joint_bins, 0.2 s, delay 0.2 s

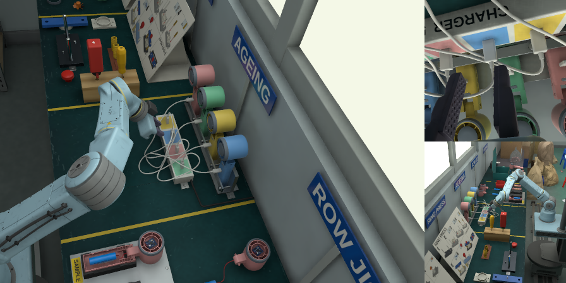R joints 8 51 76 98 111 -84 -63, 596 298 92, 65 0 -76, 0 100 1, 30. Torso joints 344. Base. Camera 365 -483 1033, 31 56 -77, 94 -30 16

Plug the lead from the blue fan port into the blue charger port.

159 120 142 154 116 138 131 136 128 128 128 128
